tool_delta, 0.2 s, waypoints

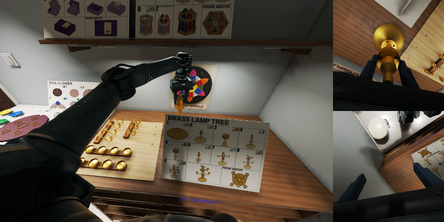R 498 140 32, 0 100 -1, -91 0 42, 110. L 77 309 534, 1 100 1, -98 1 -21, 48. Base. Head 25 35. Camera 556, 0 57 82, 100 0 0

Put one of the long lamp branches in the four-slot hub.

R500500500 L518502490500500499500 B500500500 E499500
